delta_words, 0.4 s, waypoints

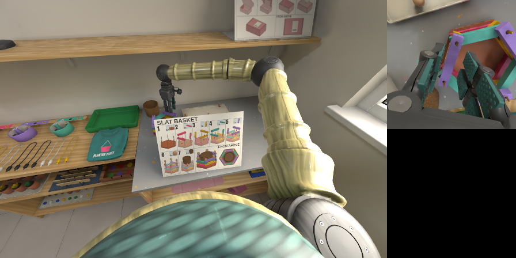R -151 529 681, 1 100 0, -34 0 -94, 31. Base. Head -20 47. Camera 656, 0 73 68, 100 0 0

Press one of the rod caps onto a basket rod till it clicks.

R right 92 down 1 near 24 tipaway 0 B500500500
